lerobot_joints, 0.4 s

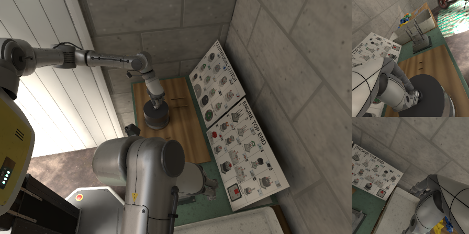R joints 78 53 -53 118 -118 96 -105, 553 -96 502, 0 0 -100, 100 0 0, 104, tips 9 -10 133, 25 112 135, 7 113 135, -11 113 131. L joints -3 52 -5 102 81 -66 -53, 476 447 146, 2 -3 -100, -52 85 -3, 3, tips 16 -38 134, 17 -65 135, 7 -48 69, -11 -47 61. Torso joints 923. Base. Camera 511 -262 1041, 6 57 -82, 100 -7 2
{"right_j1.pos": 78.4, "right_j2.pos": 52.9, "right_j3.pos": -53.4, "right_j4.pos": 117.7, "right_j5.pos": -118.4, "right_j6.pos": 96.0, "right_j7.pos": -105.0, "right_grip.pos": 100, "right_thumb_x.pos": 8.8, "right_thumb_y.pos": -10.0, "right_thumb_z.pos": 133.1, "right_index_x.pos": 24.9, "right_index_y.pos": 112.2, "right_index_z.pos": 134.9, "right_middle_x.pos": 6.5, "right_middle_y.pos": 112.7, "right_middle_z.pos": 135.3, "right_ring_x.pos": -11.4, "right_ring_y.pos": 113.1, "right_ring_z.pos": 131.3, "left_j1.pos": -2.7, "left_j2.pos": 51.8, "left_j3.pos": -4.5, "left_j4.pos": 102.3, "left_j5.pos": 81.1, "left_j6.pos": -65.7, "left_j7.pos": -53.1, "left_grip.pos": 3, "left_thumb_x.pos": 16.4, "left_thumb_y.pos": -37.7, "left_thumb_z.pos": 134.2, "left_index_x.pos": 16.8, "left_index_y.pos": -65.0, "left_index_z.pos": 135.1, "left_middle_x.pos": 7.2, "left_middle_y.pos": -48.2, "left_middle_z.pos": 68.7, "left_ring_x.pos": -11.0, "left_ring_y.pos": -46.6, "left_ring_z.pos": 61.1, "t1.pos": 922.5, "forward.pos": 0.0, "left.pos": 0.0, "turn_left.pos": 0.0}

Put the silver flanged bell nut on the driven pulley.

{"right_j1.pos": 78.4, "right_j2.pos": 53.0, "right_j3.pos": -53.3, "right_j4.pos": 117.9, "right_j5.pos": -118.3, "right_j6.pos": 96.0, "right_j7.pos": -104.9, "right_grip.pos": 100, "right_thumb_x.pos": 8.8, "right_thumb_y.pos": -9.9, "right_thumb_z.pos": 133.1, "right_index_x.pos": 24.9, "right_index_y.pos": 112.2, "right_index_z.pos": 134.9, "right_middle_x.pos": 6.5, "right_middle_y.pos": 112.7, "right_middle_z.pos": 135.4, "right_ring_x.pos": -11.4, "right_ring_y.pos": 113.0, "right_ring_z.pos": 131.4, "left_j1.pos": 14.2, "left_j2.pos": 53.9, "left_j3.pos": -15.9, "left_j4.pos": 86.5, "left_j5.pos": 94.7, "left_j6.pos": -91.2, "left_j7.pos": -93.7, "left_grip.pos": 0, "left_thumb_x.pos": 17.4, "left_thumb_y.pos": -57.5, "left_thumb_z.pos": 127.2, "left_index_x.pos": 19.8, "left_index_y.pos": -45.9, "left_index_z.pos": 128.1, "left_middle_x.pos": 7.2, "left_middle_y.pos": -48.2, "left_middle_z.pos": 67.8, "left_ring_x.pos": -11.0, "left_ring_y.pos": -46.5, "left_ring_z.pos": 60.3, "t1.pos": 922.9, "forward.pos": 0.0, "left.pos": 0.0, "turn_left.pos": 0.0}
